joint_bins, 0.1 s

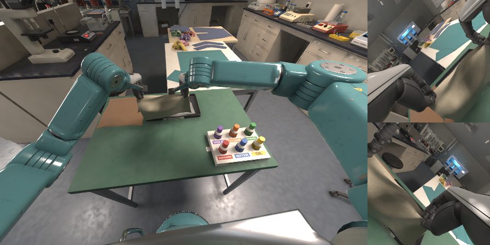R joints 96 28 -91 100 42 -73 74, 604 -77 990, 19 -1 -98, 98 9 19, 1, tips 16 40 123, 21 53 125, 4 60 124. L joints 62 20 -41 104 24 -93 38, 595 112 1007, 16 -1 -99, -98 12 -16, 0, tips 12 -43 122, 19 -49 125, 4 -56 124. Torso joints 284. Base. Head -8 50. Camera 153 -11 1334, 64 -9 -77, -14 -99 0

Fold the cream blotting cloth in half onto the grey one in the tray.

125 127 127 128 126 128 130 0 128 128 128 128 128 128 128 128 128 125 129 127 129 127 128 129 0 128 128 128 128 128 128 128 128 128 128 128 128 128 128 128
